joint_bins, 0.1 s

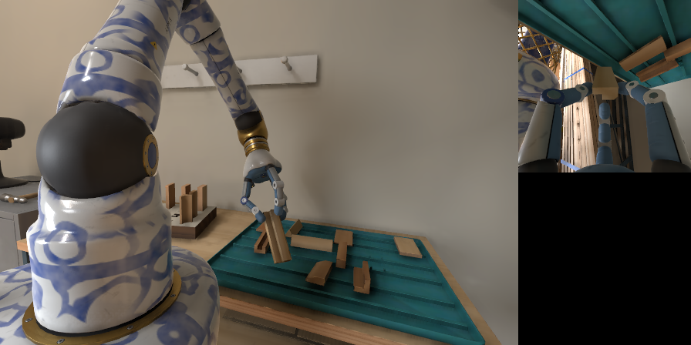R joints -24 29 -29 114 -15 66 79, 369 -104 146, -43 -42 -80, 33 -90 30, 35, tips 0 -26 147, 23 14 147, -20 11 145. Torso joints 587. Base. Camera -145 -261 314, 93 35 -15, 35 -93 3

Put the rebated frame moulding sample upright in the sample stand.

126 127 129 126 129 131 129 35 128 130 127 126 125 126 131 127 127 128 128 128 128
